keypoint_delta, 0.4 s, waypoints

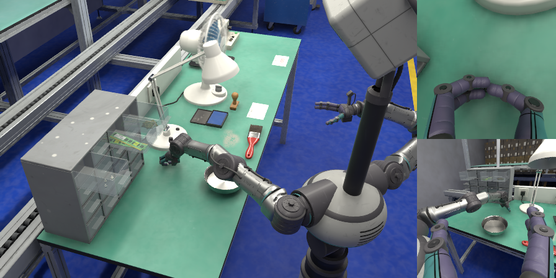R 368 727 1110, -99 7 -14, -14 -3 99, 83, tips 0 -50 96, 8 49 97, -8 49 97. L -154 1016 1206, -37 84 40, 92 26 29, 0, tips 0 6 84, 8 -2 84, -8 -6 85. Camera 1022, 0 60 80, 100 0 0

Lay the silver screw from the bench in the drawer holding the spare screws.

R500500500 L501492497503500500503501500t500499499i500501500m500504498
